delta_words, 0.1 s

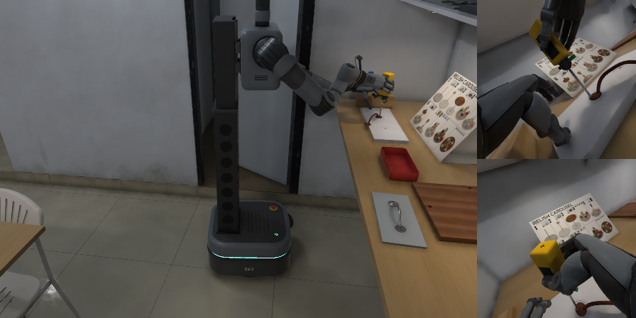R 725 519 1687, 73 49 48, 58 -7 -81, 35, tips 24 19 123, 26 72 125, 6 70 124, -14 68 121. L 734 643 1775, 51 77 -40, -60 64 47, 69, tips 17 -3 121, 27 -89 125, 6 -89 125, -13 -40 66. Base. Camera 702, 0 48 88, 100 1 0

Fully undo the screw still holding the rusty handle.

R right 2 down 9 tipleft 1 close 15t498529492i499482496m500493498r500496499 L down 7 away 1 tipaway 0 open 12t500512498i500500500r500500500 B500500500
